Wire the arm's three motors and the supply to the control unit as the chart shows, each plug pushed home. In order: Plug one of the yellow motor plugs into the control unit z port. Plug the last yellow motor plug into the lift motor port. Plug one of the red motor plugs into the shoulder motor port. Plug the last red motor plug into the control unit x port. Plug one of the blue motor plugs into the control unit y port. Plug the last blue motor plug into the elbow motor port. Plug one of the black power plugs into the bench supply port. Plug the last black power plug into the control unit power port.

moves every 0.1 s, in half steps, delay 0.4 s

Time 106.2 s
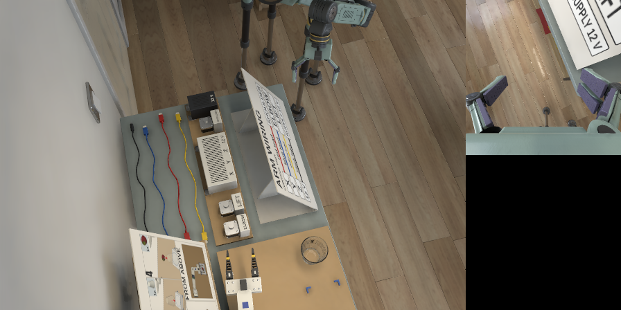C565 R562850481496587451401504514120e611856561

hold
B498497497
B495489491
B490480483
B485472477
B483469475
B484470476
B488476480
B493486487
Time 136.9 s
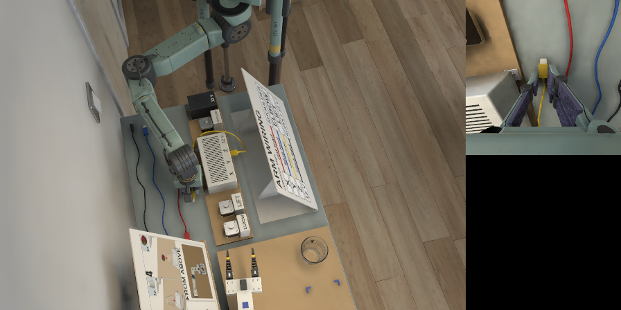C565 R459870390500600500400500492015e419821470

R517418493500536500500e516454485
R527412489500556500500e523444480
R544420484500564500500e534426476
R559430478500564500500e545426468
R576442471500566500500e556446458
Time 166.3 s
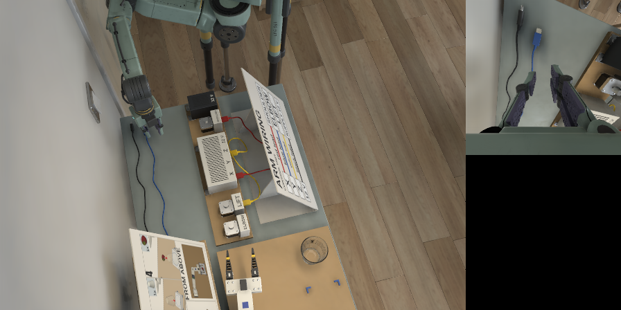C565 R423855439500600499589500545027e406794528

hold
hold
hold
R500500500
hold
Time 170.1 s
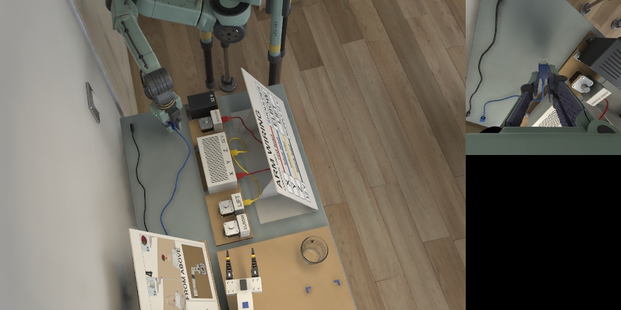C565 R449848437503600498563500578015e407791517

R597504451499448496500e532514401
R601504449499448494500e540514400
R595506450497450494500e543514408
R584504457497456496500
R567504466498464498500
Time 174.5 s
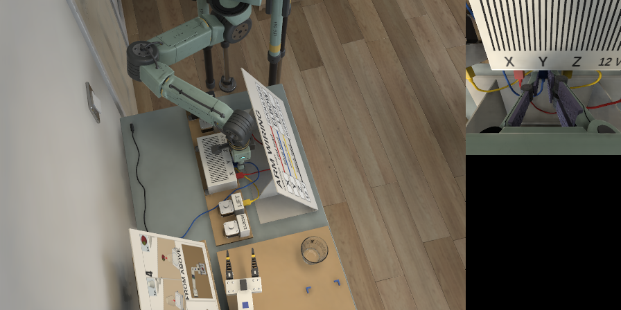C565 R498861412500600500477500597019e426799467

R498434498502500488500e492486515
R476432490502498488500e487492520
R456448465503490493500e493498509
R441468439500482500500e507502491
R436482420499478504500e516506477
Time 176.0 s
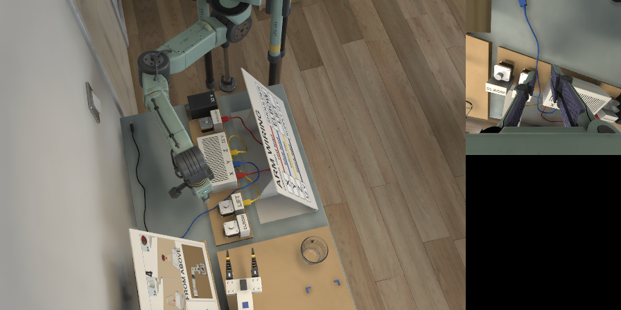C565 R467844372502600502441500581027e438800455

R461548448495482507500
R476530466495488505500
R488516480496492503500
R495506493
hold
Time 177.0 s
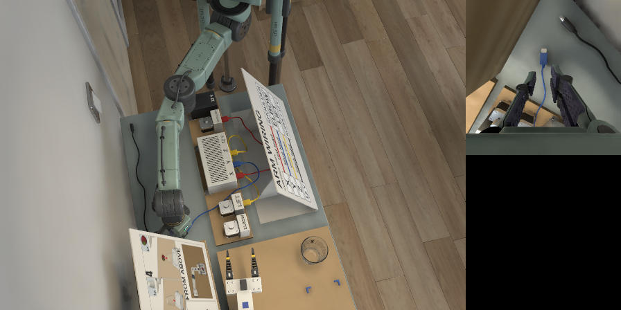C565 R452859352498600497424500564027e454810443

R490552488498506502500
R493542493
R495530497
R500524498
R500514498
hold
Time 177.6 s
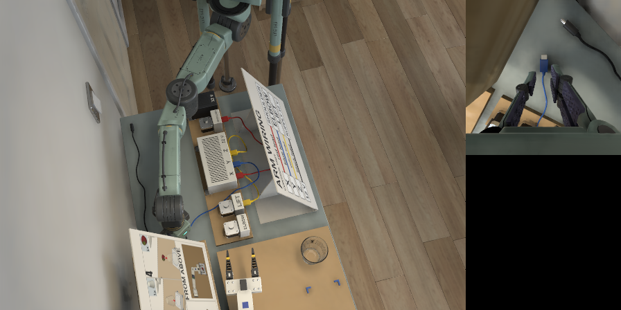C565 R450867350496600496426500567027e455815442

hold
R500502500500500500473
hold
hold
R502500500
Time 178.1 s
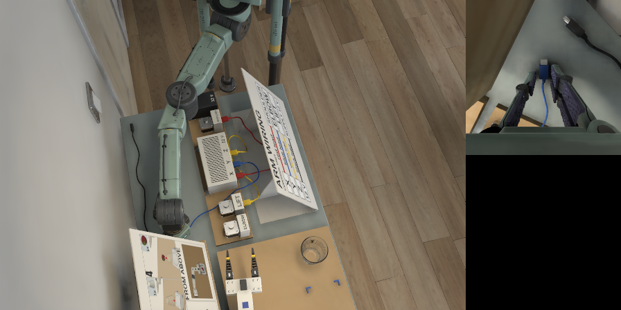C565 R450871350496600496426500567027e455816442

hold
R500500500
hold
hold
R511476502500504500500
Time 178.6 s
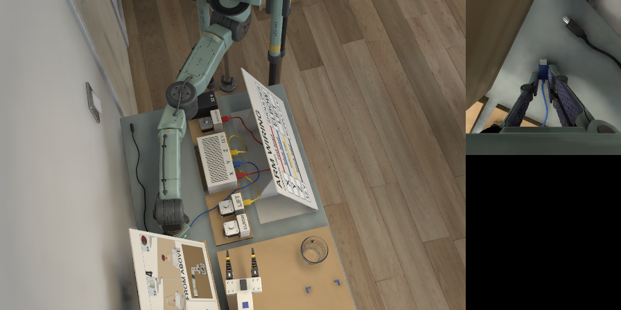C565 R450871350496600496426500567015e455816442

R527452504502508498500e509470503
R554438509502514498500
R578440515502520498500
R588440516502524498500
R588436518503524495500
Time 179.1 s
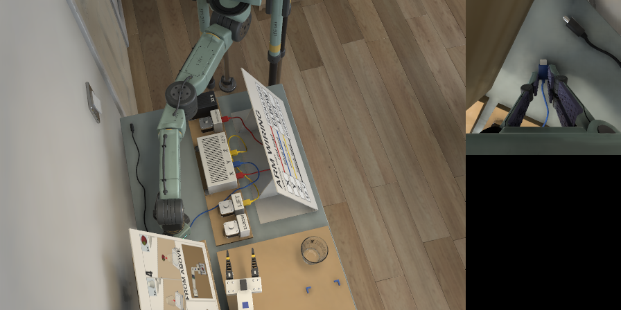C565 R451868350497600496427500569015e455813442

R590436517503524495500e529464493
R592438517504526497500e536464494
R592444517504526497500e538468496
R592456517503526495500
R598486518503528491500
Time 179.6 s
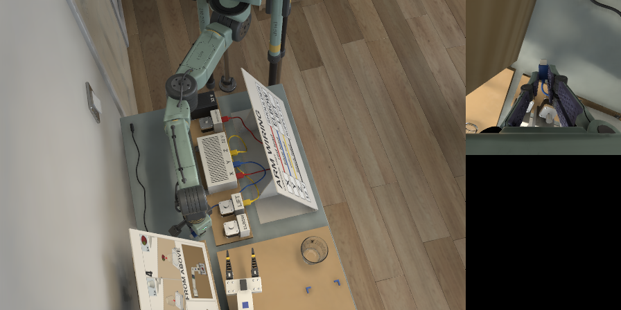C565 R472851354498600498442501581015e458805443

R598518518504530489500
R588532516504528489500
R569528513502522489500e503512495
R544516509501512494500
R521508505499506496500
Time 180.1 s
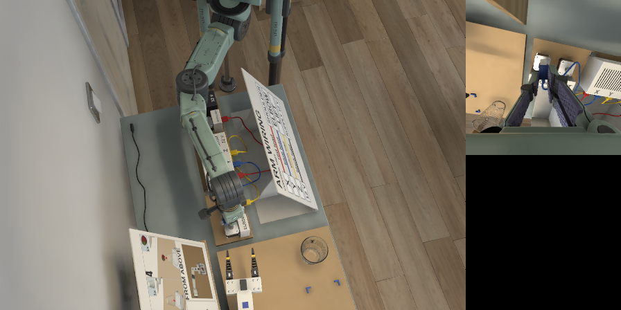C565 R497842359502600500463500593015e465801441

R510504500
R502502500
hold
hold
hold
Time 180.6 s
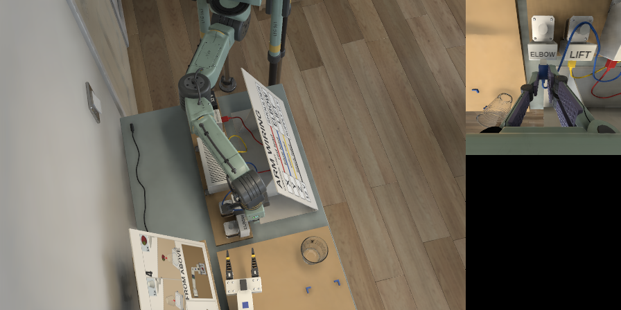C565 R510847361508600501477501597015e466803440

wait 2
R511516502502500502500
R521534505503500504500
R519548503500500510500
R506548499496502515500
R500540500496502513500
R498530500497500509500
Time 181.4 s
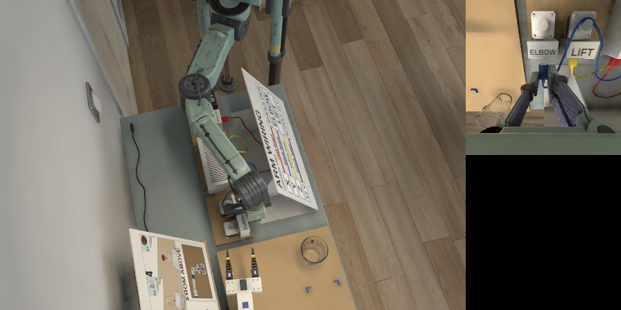C565 R512851362507600502477499597015e467805440

R496520499
R491512497
R488506498e494494501
R483502497
R479502495
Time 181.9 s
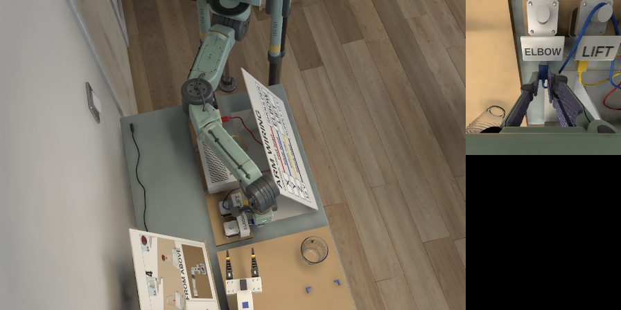C565 R512860362498600500477500597015e467808439

R477502494
R479502495
hold
R496502499
R502502500
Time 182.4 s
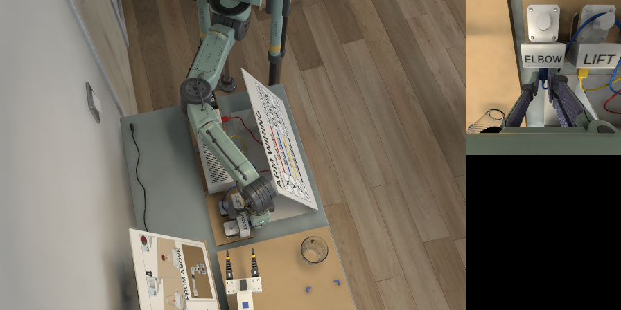C565 R510861361499600500477500597015e466808439

hold
R500500500
hold
hold
R498500500500500500515
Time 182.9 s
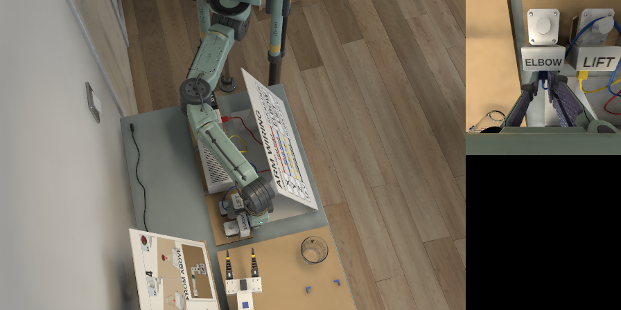C565 R510861361498600500477500597015e466808439

R498500500500500500512
R498500500
R500496500
R509476503501500496500
R512454502502500489500
R500436500502500486500
R480434499504502487500
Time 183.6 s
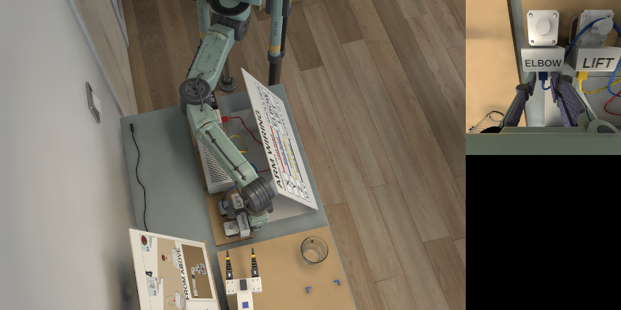C565 R510861361498600500477500597027e466808439

R449448513503512491500e463474518
R431468534500522498500e424476533
R415480551500532502500e403478549
R413486559500538502500
R413490561500540502500
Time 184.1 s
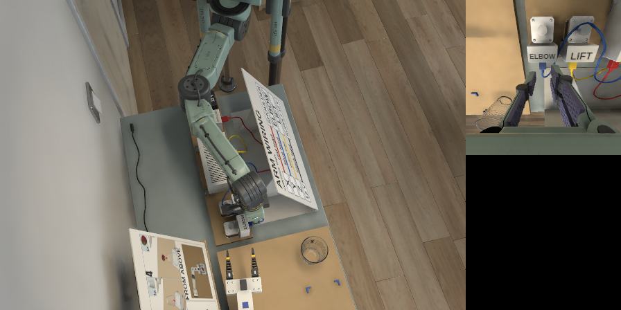C565 R506846362508600502481500598027e463803441

R413492561500540502500
R409494564502540502500e422484568
R411498564504538501500e431484570
R410500566505540503500e435488574
R413502563503540504500e441492573
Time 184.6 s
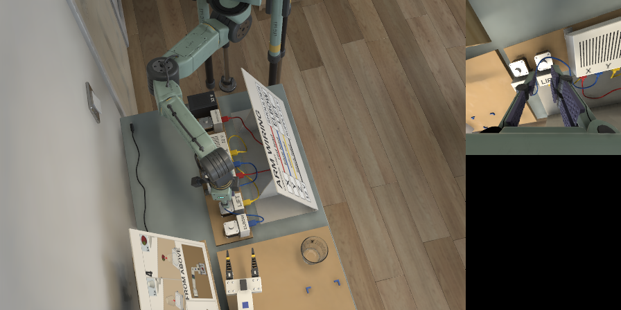C565 R484843377506600498514501599027e438799456

R413502563502540502500e446492576
R411502564502540502500e450492577
R413510561502540502500e456498576
R413522561502540502500e460502576
R415536561504540501500e464510573
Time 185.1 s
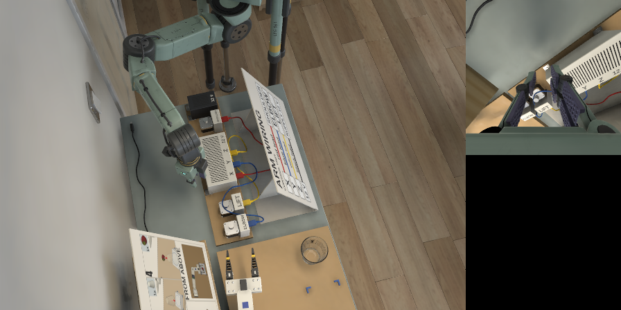C565 R460842393503600498548501588027e421796476

R421542558504538501500e469512568
R424544555502538502500e474512565
R426544553502536502500e478512563
R438536543502530502500
R460526529502520502500
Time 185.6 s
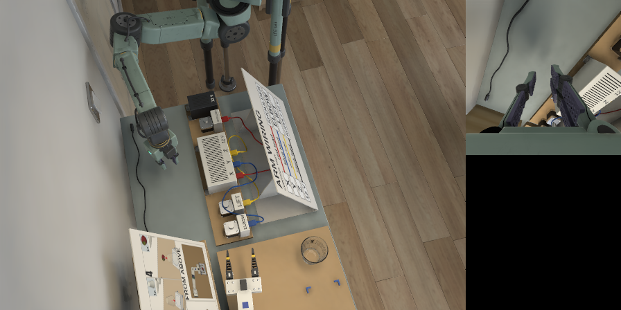C565 R438849409501600499576500565027e410797496

R478514516502512502500
hold
hold
R500500500
B499500500
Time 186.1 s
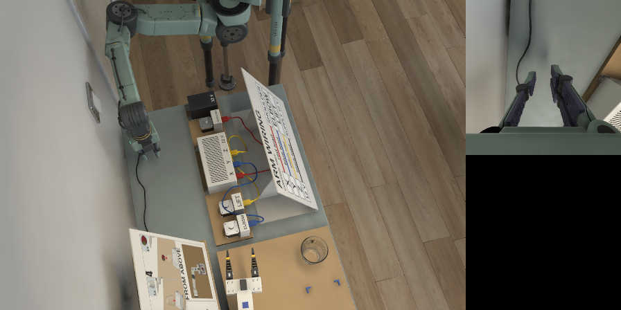C565 R424857419500600500589500546027e406800507

B491495500
B478488500
B466481500
B461478501
B467480501
R502502498 B478487501
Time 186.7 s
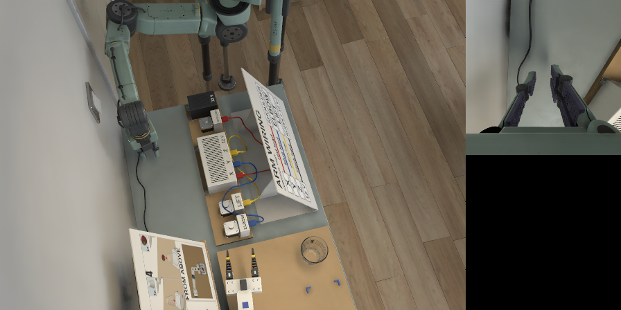C565 R423858423500600501589500545027e405800511

hold
hold
hold
hold
hold
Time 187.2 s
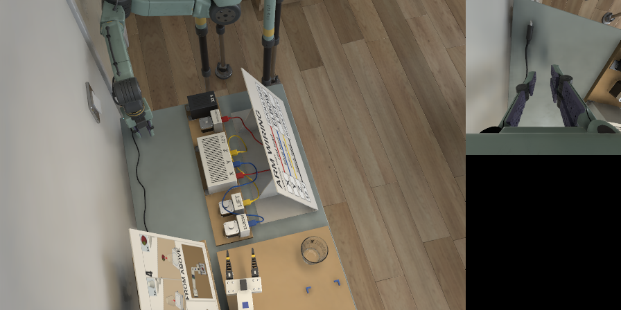C565 R419857439500600500589500546027e400800527

hold
hold
R472496515498514502500
R444496530497526505500
R435502535497530505500e495494545
R444510532499526504500e498492537
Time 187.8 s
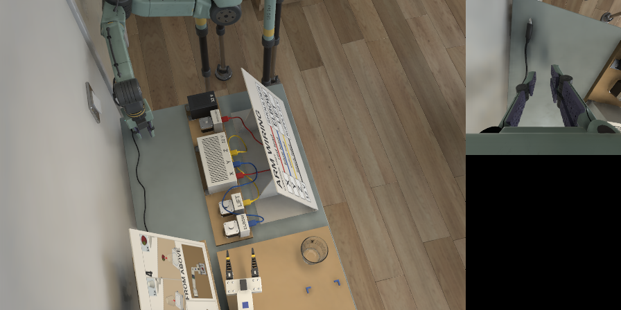C565 R419857438500600500589500546027e401800526

R463510520499518504500e498498525
R481506509500510502500
R492504503500504502500
hold
hold
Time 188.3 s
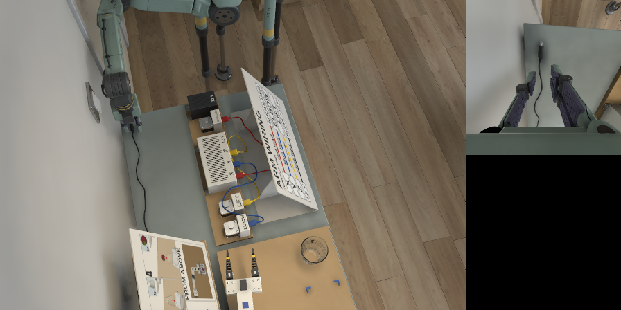C565 R406858445496600499596504526027e399799536

hold
hold
hold
hold
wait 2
R499522508501502496500
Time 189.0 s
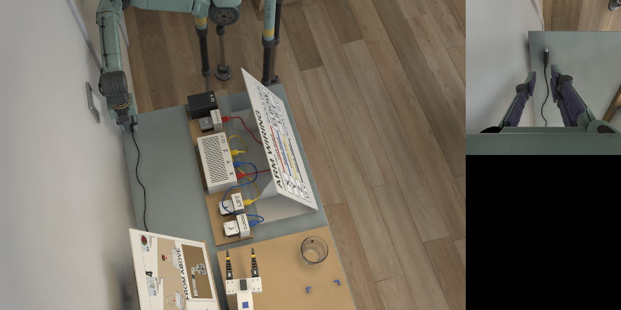C565 R405859445495600499597505523027e399799536

R499544518503502491500
R499550516501502492500
R500542510501500494500e495520507
R501532504
R500524502500500500500
R500516500
hold
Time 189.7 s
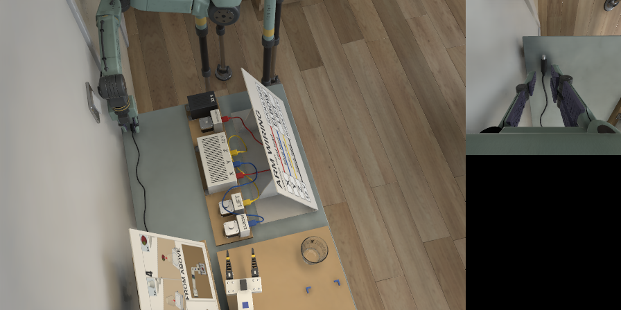C565 R404868448500600500597500522027e398805539

R500500500
R500500500500500500473
hold
hold
hold
hold
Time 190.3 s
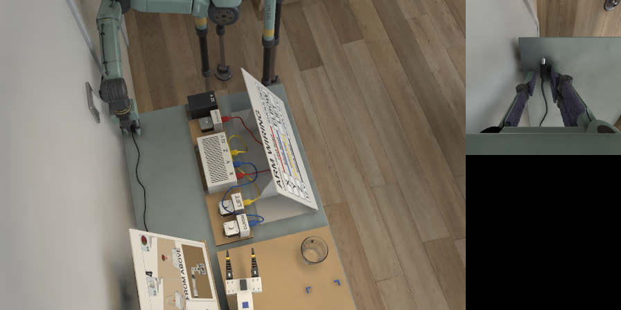C565 R404871449500600500597500522027e397806539

hold
hold
hold
hold
hold
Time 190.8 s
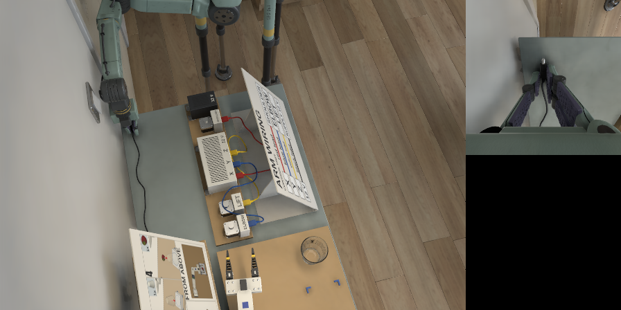C565 R404871449500600500597500522011e397807538

R509474503500494500500
R521450507498484500500
R545434513498470500500e506470513
R566430517498456498500e507468515
R577428522497448496500e506474513
R579430523497446496500e506478511
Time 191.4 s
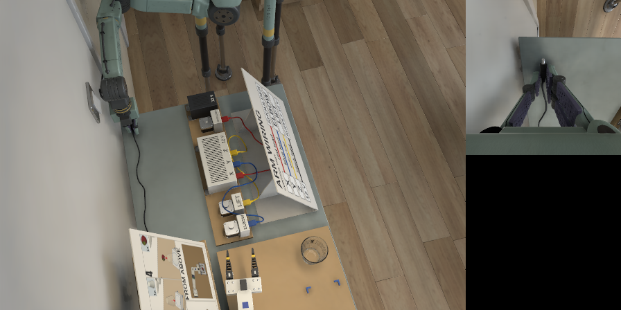C565 R406866449500600499596500527010e398805539

R583442523499446496500e505484503
R591452523499444496500e503490495
R598472526499444496500e500500490
R600490528499446496500e497508484
R604498527499448496500e498508476
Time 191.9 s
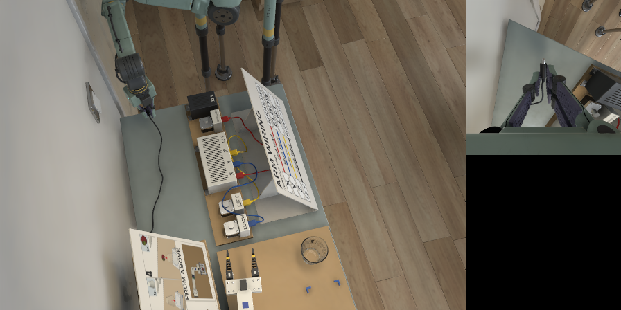C565 R426848455502600497575500566010e399798543

R606500529499448496500e499510468
R606504529499446494500e499514460
R604506527499446494500e500512453
R604510527499446494500e505510442
R602510528501448496500e507508434
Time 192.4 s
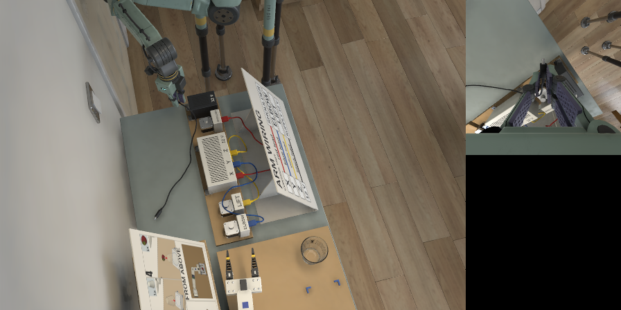C565 R452844463505600498534500594011e399798538

R587510526501456496500e510508438
R568508519501466496500e512506447
R542506511501478496500
R521504505500488498500
R509500503
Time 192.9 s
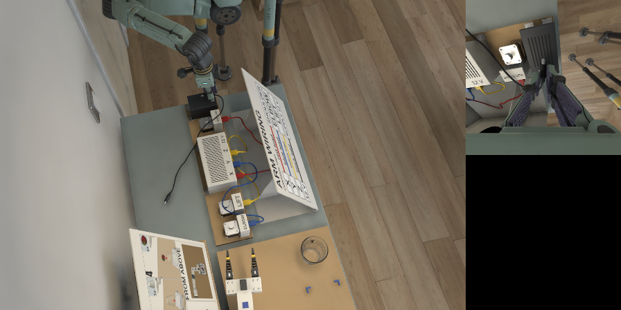C565 R478847470509600501488500599011e401800523

hold
R500500500
hold
hold
hold
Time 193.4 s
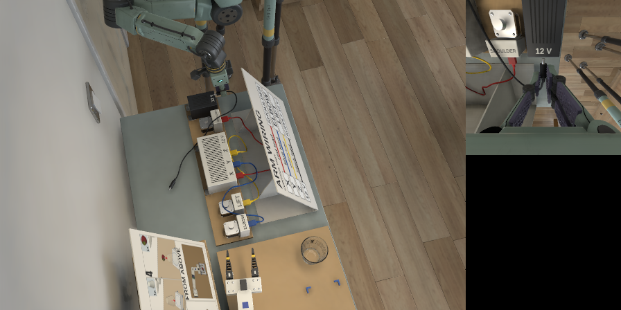C565 R485847472510599502477500597011e402801518

hold
R511518502500500502500
R519536505499498506500
R515546504498498512500
R504548501496500513500e513486480
R498540500498502511500
R498528498497500507500
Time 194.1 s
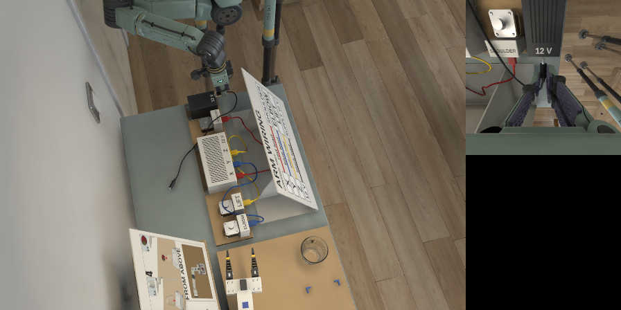C565 R486850472509600502477500597011e403801515

R496518499498500502500
R492512499
R488504498
R483500495
R479500493
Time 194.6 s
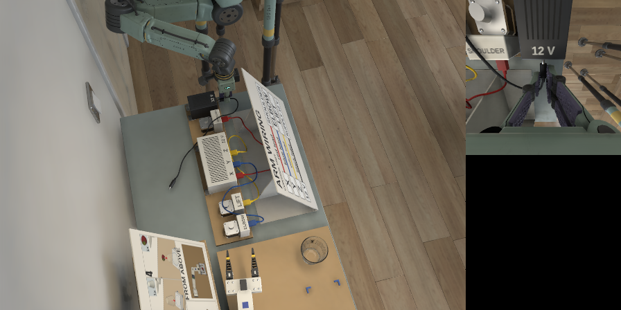C565 R487860472500600500477500597011e405799512

R477500494
hold
hold
R495500497
R502500500
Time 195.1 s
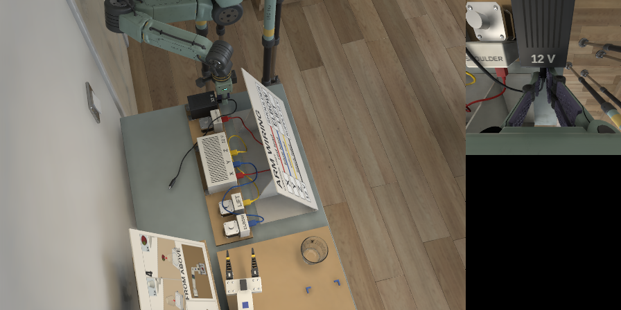C565 R484861472501600500477500597010e403802515

R502500500
hold
hold
R498500498500500500516
hold
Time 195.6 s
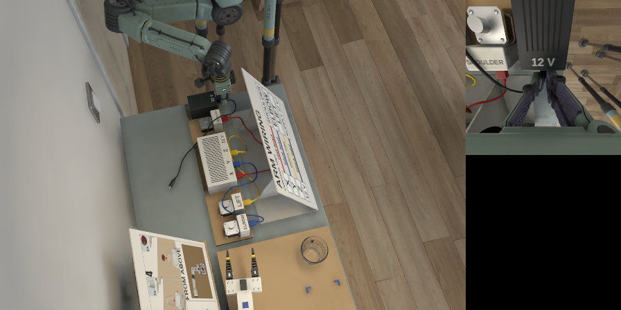C565 R484861472501600500477500597010e404801514

hold
R500496500
R509474503501500496500e501490504
R513452504502500489500e498492511
R498438500504500485500e494500523
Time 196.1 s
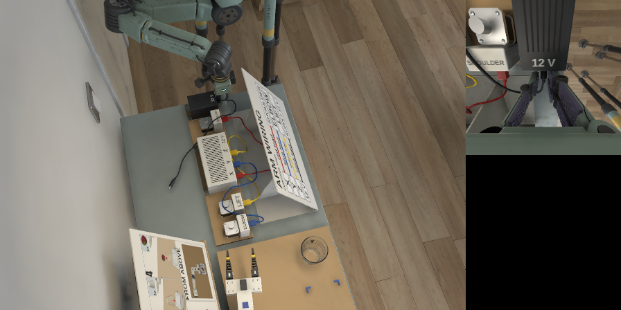C565 R484861472500600500477500597024e404801514

R478434489504498487500
R461448462503486493500
R452464433500472500500e505512479
R451480411499462504500e511512458
R454488404499458504500e516506451
